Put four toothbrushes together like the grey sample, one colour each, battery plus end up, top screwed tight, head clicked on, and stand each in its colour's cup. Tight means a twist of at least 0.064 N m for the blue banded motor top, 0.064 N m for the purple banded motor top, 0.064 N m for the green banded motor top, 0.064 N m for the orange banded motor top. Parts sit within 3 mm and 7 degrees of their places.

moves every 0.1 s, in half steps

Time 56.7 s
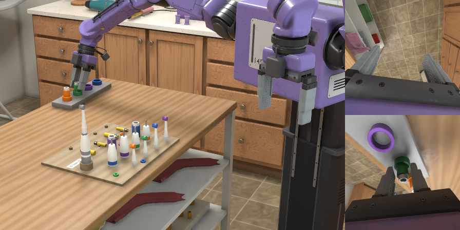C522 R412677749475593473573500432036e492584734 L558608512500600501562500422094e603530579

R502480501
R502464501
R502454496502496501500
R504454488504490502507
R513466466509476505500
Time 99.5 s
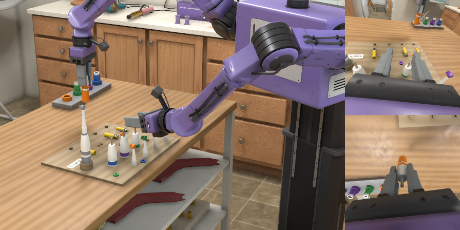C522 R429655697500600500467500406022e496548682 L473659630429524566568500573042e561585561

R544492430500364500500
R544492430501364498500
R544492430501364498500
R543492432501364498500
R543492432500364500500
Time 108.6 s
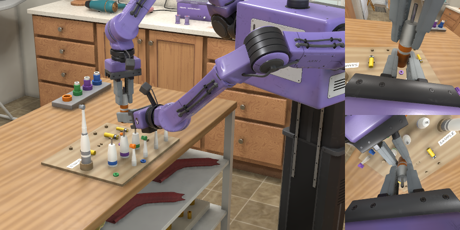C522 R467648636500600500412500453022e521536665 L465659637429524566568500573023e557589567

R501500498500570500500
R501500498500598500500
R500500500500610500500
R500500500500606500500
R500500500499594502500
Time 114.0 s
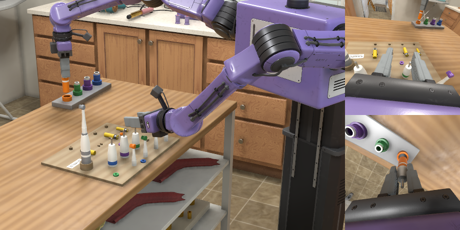C522 R405660734500600500529500404022e485581721 L473659630429524566568500573042e561586560

hold
hold
R500512500501500498500
R499526502500500496500
R501536503 L500498500
R501538503
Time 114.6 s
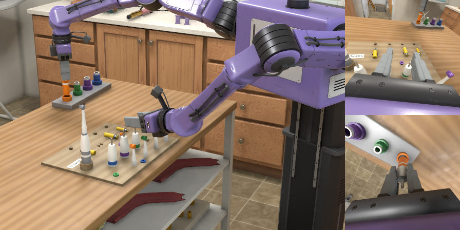C522 R405663734502600500529500404022e483584720 L473659630429524566568500573042e561586560

R502532501
R502524501 L502500501
R500512500
hold
hold
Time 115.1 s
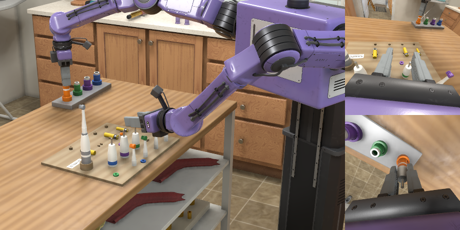C522 R405668735502600500529500404022e483587719 L473659630429524566568500573042e561586560

hold
R500502500500500500514
hold
hold
hold
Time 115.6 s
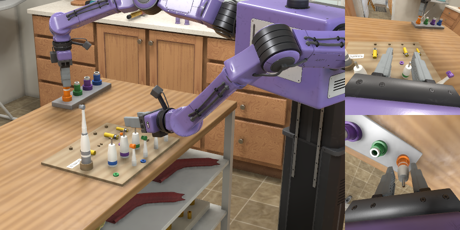C522 R405668735502600500529500404036e482587719 L473659630429524566568500573042e561586560

R500496500
R500480500
R500462500
R501438498
R504422497501498498500
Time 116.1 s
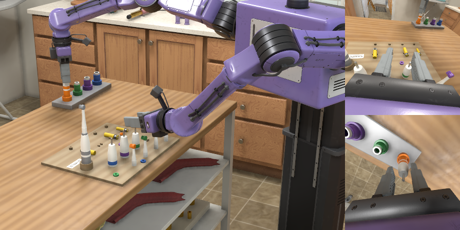C522 R405663735502600500529500404036e483584720 L473659630429524566568500573042e561586560

R512424486500490500500
R524440472500482500496e530444525
R545470445500472500500e543434534
R562496424500464500500
R574516408500460500500
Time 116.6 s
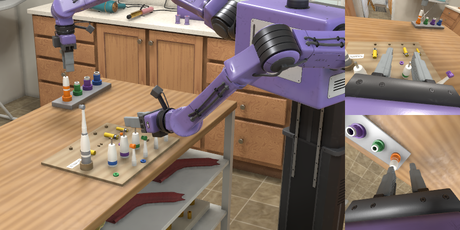C522 R411653727502600501542500409032e490572725 L473659630429524566568500573042e561586560

R580526400498458499500e535434498
R581534398498460499500e524432472
R583536399498460499500e517432455
R583538399498460499500e513442450
R583536399498460499500e511456458
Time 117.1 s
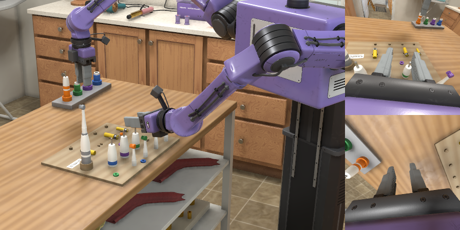C522 R428659706501600501568500426032e496558720 L473659630429524566568500573042e561586560

R582536401498460499500e509468466
R582536401498460499500e504478471
R580538400497462501500e501482469
R581538398499462502500e495486463
R581538398499460502500e492490455
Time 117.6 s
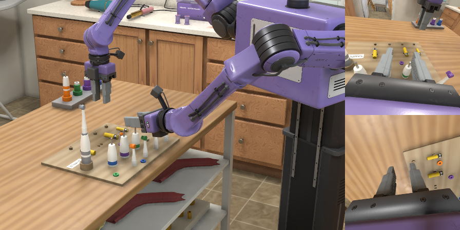C522 R445667685500600500586500449032e497552712 L473659630429524566568500573042e561586560

R580538400500460500500
R574540406498462499500
R566540417498466499500
R547538441498474499500
R531534462497482501500
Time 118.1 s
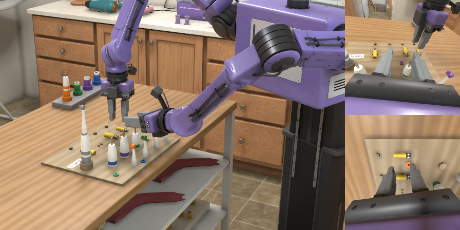C522 R460676666500600501596500473032e493552700 L473659630429524566568500573042e561586560

R516522483497490501500
hold
R501502498500498500500
hold
hold
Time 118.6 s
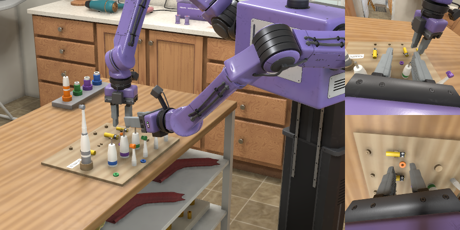C522 R462679663500600500598500478032e492553697 L473659630429524566568500573042e561586560

R500516500
R500534500
R502544501
R500538500
R500524500
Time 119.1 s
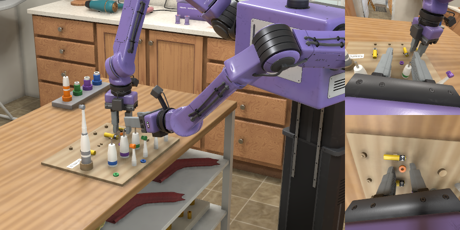C522 R462685663500600500598500478032e489556694 L473659630429524566568500573042e561586560

hold
hold
R500500500500500500487
hold
hold
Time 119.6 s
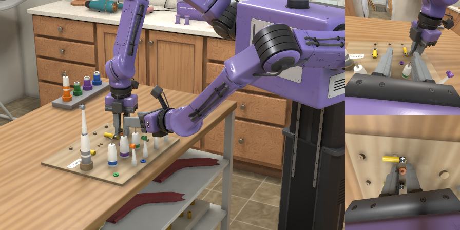C522 R462686663500600500598500478019e488557693 L473659630429524566568500573042e561586560

hold
R502500501500500500491
hold
hold
hold
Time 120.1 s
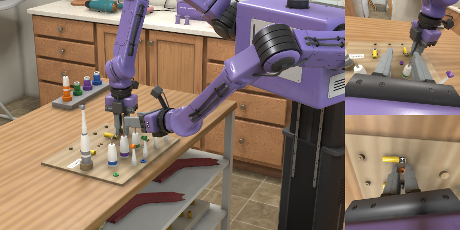C522 R462686664500600500598500478015e488557693 L473659630429524566568500573042e561586560

R497480501500502500494
R495462506500504500504
R477442526500510500500
R461436552500514500500e529478574
R438438578500518500500
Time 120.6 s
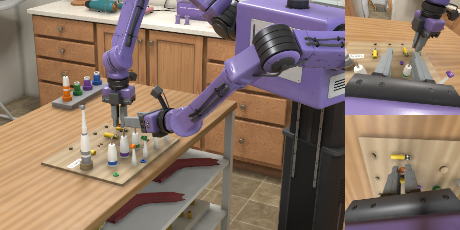C522 R459678667500600500596500473015e492553700 L473659629429524566568500573042e561586560

R427446595500520500500
R418456604500522500500
R417460606500522500500
R417462606503522499500
R417462606503522499500e504524548
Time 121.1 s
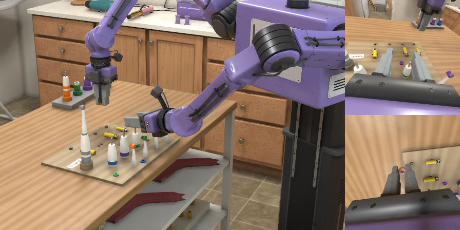C522 R442668688500600499591500459015e496555716 L473659630429524566568500573042e561586560

R416462607503522499500e499522531
R416462607502520501500e494520520
R416460607502520501500
R417460606502520501500
R416460603499522502500
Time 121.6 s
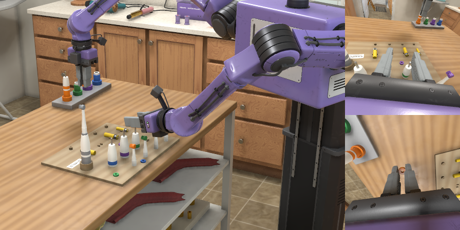C522 R425659711500600500584500445015e495560722 L473659630429524566568500573042e561586560

R418462604500522500500
R423464599502520501500
R429468592502518501500
R444474572501514503500
R460480551501510503500
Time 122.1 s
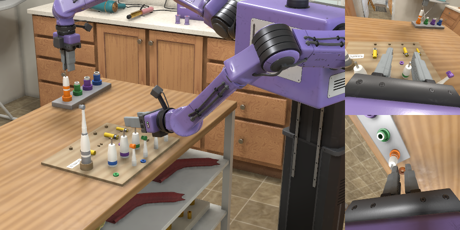C522 R409652731501600500575499434015e488573722 L473659630429524566568500573042e561586560

R476488528
hold
R496498503500502500500
R500500500
hold
